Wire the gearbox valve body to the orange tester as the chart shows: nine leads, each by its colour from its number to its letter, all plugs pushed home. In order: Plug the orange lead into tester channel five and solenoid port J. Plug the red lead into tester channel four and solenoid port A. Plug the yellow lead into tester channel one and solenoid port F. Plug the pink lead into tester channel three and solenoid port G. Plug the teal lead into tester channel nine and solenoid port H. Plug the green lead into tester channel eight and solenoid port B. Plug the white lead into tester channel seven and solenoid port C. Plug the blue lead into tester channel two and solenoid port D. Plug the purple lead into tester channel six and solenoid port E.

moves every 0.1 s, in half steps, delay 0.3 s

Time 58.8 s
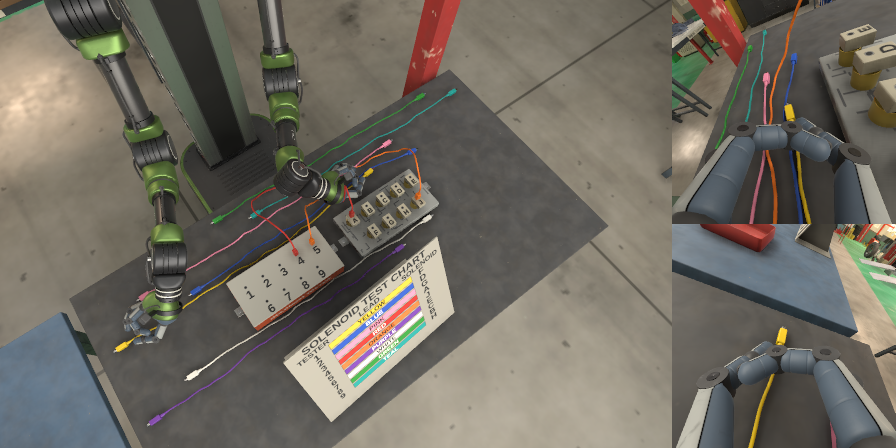C567 R381781286428547449431461562001t500481645i512479598m488518646e383762407 L523781400563547562548539421001t500519646i512522598m488482646e467759464

R466522478 L532526524498518502500
R466524478 L534528526500520500500
R470518482 L530524522500516500500
R478510488 L522518518500512500500
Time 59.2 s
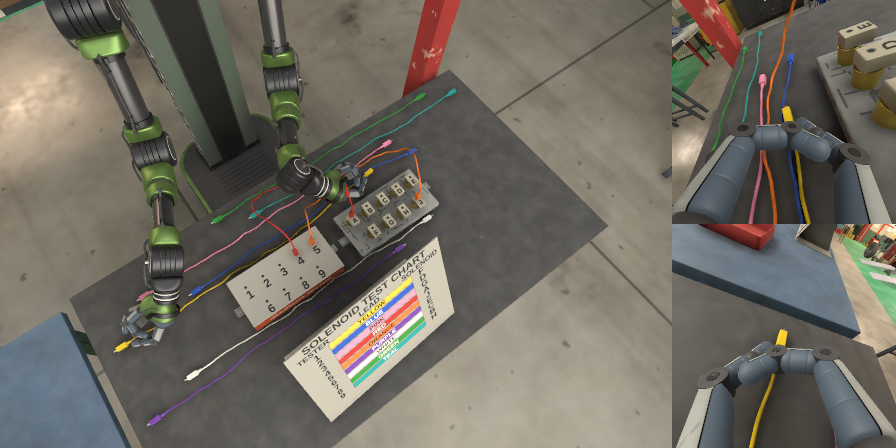C567 R379783285428547449432461562001t500481645i512479598m488518646e382762406 L526783401566547559545539419001t500519646i512522598m488482646e467761467

R486504494 L512510510
hold
R498498500
hold
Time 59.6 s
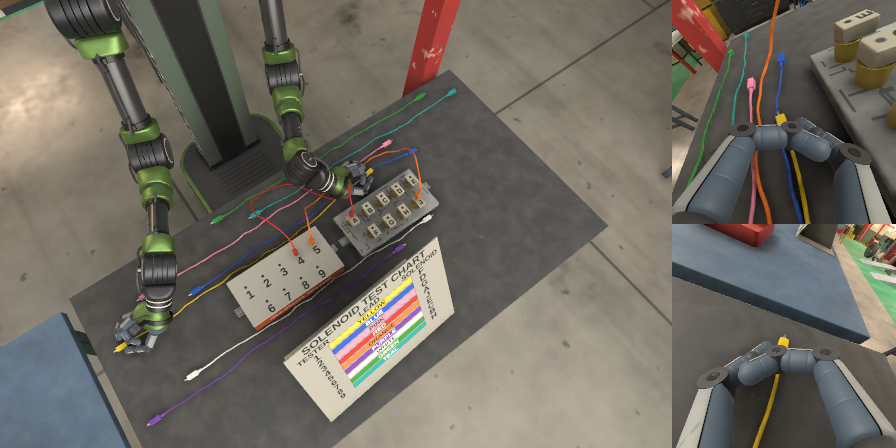C567 R374787281428547449432461562001t500481645i512479598m488518646e381761404 L531787404571547553537539416001t500519646i512522598m488482646e468764474

hold
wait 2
Lt500501501
R502496504 Lt500502501
hold
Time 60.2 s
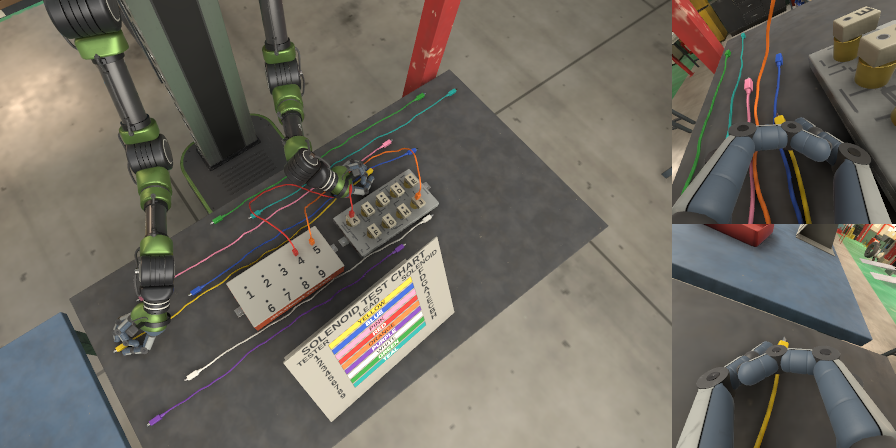C567 R373787281428547449431461562001t500481645i512479598m488518646e381761404 L531788405571547552536539415000t500519646i512522598m488482646e468764475

hold
R502496504
Lt500503500
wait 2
Lt500501500m500514495
Lt500502501m500516494
Lt500490500m500516493
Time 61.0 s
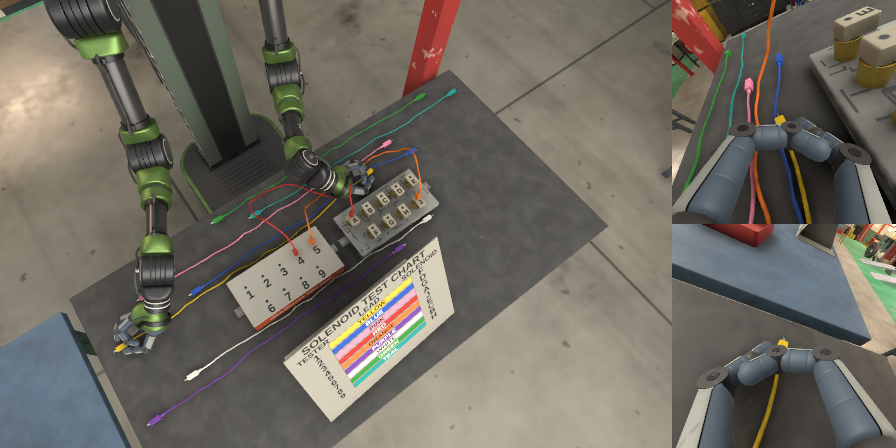C567 R373787281428547449431461562001t500481645i512479598m488518646e381761404 L531788405571547552536539415000t500519645i512522598m488482646e468765475

Lt500485497m500515492
Lm500514492
hold
Lm500516491
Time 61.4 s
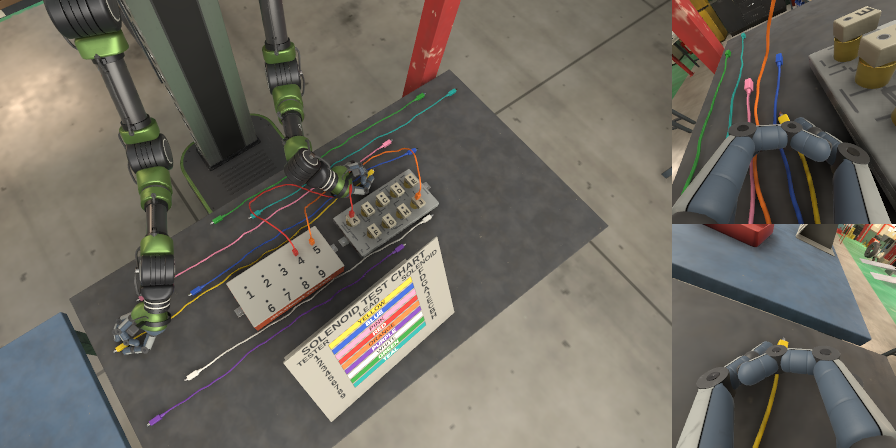C567 R373787281428547449431461562001t500481645i512479598m488518646e381761404 L531788405571547552536539415000t500517646i512522598m488495642e468765475

hold
hold
R500502502498502500500
R498506500
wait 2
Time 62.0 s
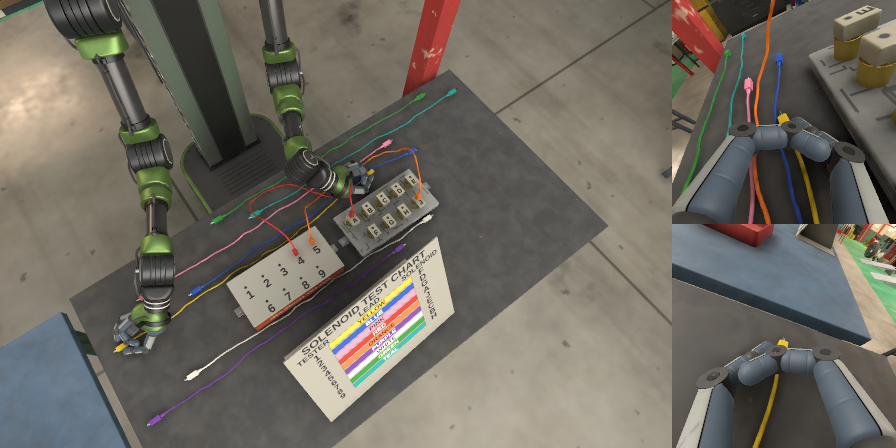C567 R373787281428547449431461562001t500481645i512479598m488518646e381761404 L531788405571547552536539415000t500515646i512522598m488494642e468765475

hold
Rm500498501
R500500502m500484494
hold
Rt500512499m500484493
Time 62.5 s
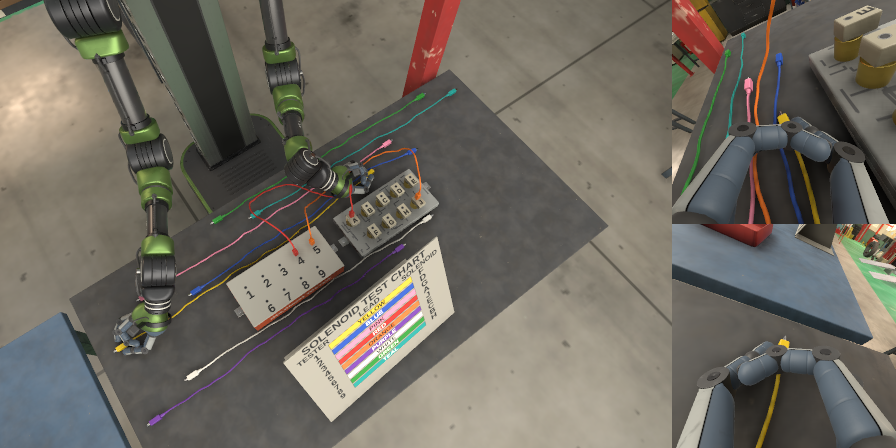C567 R373787281427546449432462562000t500481645i512479598m488518646e381761404 L531788405571547552536539415000t500515646i512522598m488494642e468765475

Rt500516497m500485492
Rt500515496m500486491
Rm500485491
Rm500484491
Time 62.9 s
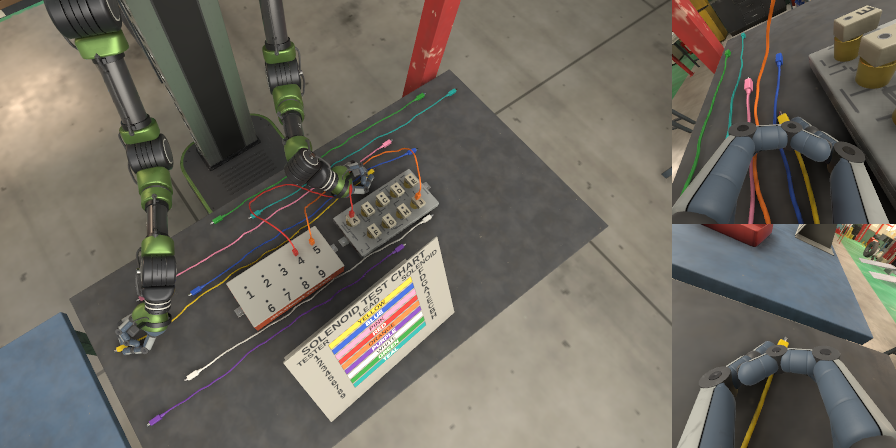C567 R373788281427546449432462562000t500484646i512479598m488505642e381761404 L531788405571547552536539415000t500515646i512522598m488494642e468765475

Rt500511496
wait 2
R502490504502500496500 L496494500496502502500
R506480506504500494500 L488486498494502506500
R514458508508500488500 L476472490486504512500
R524436512510500480500 L466458484482504518500
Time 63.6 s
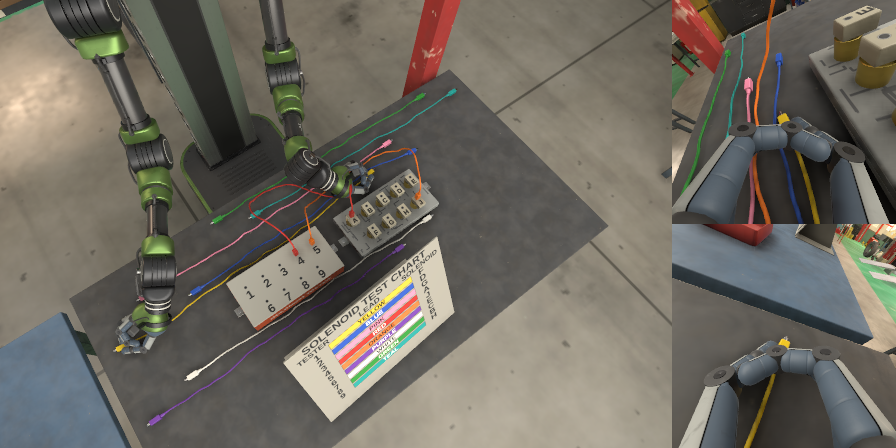C567 R373788281427546449432462562000t500486646i512479598m488506642e381761404 L531788405571547552536539415000t500515646i512522598m488494642e468765475

R538416518516498474500 L462444472474504526500
R552402524520498468500 L462432464470504532500
R566396528522496464500 L470422456468504536500
R576398534524496462500 L478416452468504538500
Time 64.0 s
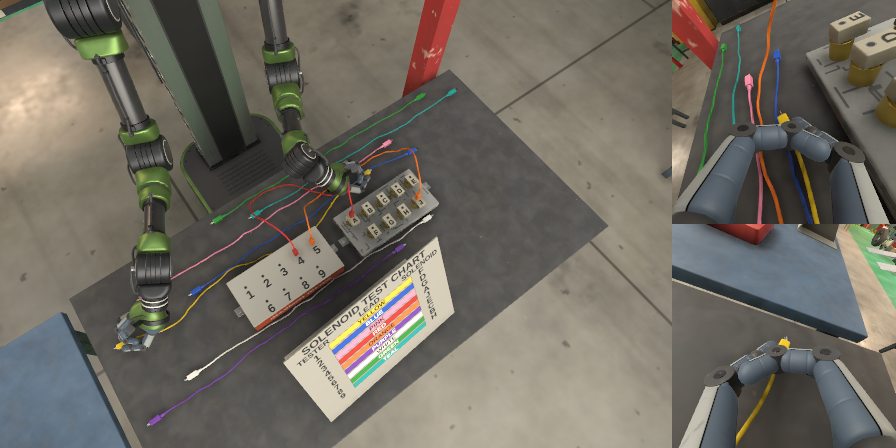C567 R375782282431554452429464561000t500486646i512479598m488506642e381760403 L528784403569555547532535412000t500515646i512522598m488494642e467765476

R586402538524496460500 L490410448468502538500
R592404542526494458500 L500408446468502538500
R596410546528494458500 L508408444468502538500
R600414548528494458500 L514408442470504538500
